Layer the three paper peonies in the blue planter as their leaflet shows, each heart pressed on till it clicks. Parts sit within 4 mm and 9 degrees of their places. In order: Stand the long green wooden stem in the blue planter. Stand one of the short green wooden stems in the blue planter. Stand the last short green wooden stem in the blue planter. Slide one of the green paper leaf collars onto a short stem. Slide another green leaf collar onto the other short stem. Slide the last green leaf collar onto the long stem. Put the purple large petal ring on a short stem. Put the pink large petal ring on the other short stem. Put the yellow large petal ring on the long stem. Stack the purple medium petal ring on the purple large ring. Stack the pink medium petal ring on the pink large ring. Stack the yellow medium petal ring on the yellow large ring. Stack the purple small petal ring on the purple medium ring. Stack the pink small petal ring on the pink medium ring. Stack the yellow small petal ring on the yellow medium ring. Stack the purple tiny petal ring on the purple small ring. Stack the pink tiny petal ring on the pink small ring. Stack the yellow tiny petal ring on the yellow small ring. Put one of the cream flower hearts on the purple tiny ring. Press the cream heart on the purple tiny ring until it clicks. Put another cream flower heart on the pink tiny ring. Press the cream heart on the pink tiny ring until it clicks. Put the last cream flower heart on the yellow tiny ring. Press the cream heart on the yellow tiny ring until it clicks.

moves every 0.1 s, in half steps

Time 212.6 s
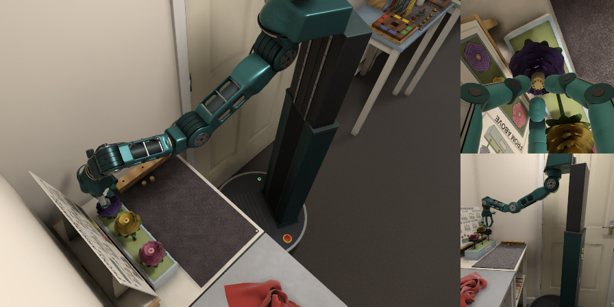C555 R415760385500600500599501483016t500484653i514508652m486508653e485716420

Rt500505500i496498500m504497500
Rt500505500i496498500m504497500
Rt500505500i496497500m505497500
Rt500506500i495497500m505497500
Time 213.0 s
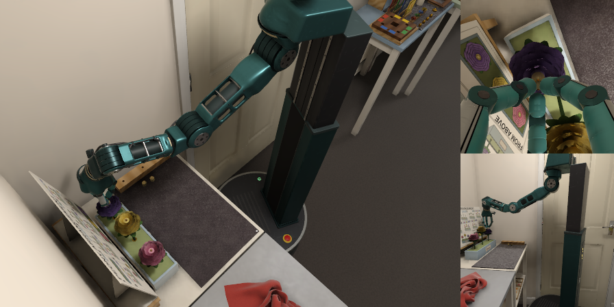C555 R415760385500600500599501483007t500490653i511506653m490506653e485716420

Rt500505500i495497500m505497500
R500502500i495497500m504497500
R500506502t500505497i495497497m505497497
R500512502t500506497i494496496m507496496
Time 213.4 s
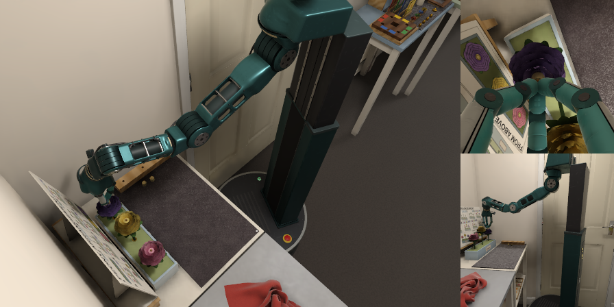C555 R415761385500600500599501483000t500493654i507504654m493504654e485716420

R500514502
R500514502t500507498
R502518502t500509496i491495495m510494495
R502520502
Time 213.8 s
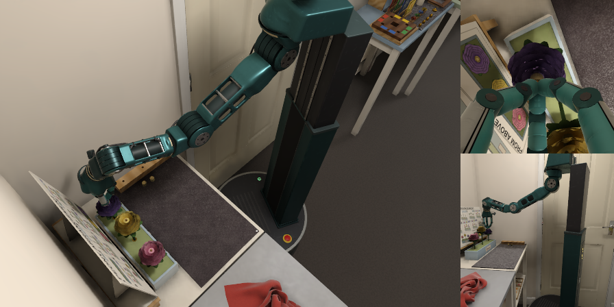C555 R415762385499600500599501483000t500493654i507504653m493504653e485716420

hold
hold
R500500502t500506496i493496496m508495495
R500484502t500499498i499500498m501499497
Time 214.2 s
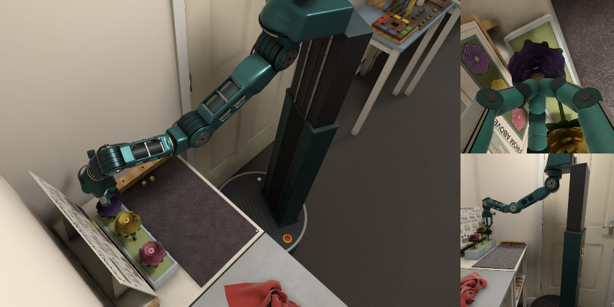C555 R416762385499600500599501483000t500494653i507504653m493504653e485717420

R498480500t500490499i507504499m493504499
Rt500488500i509505500m490506500
Rt500490500
Ri505503501m495503500
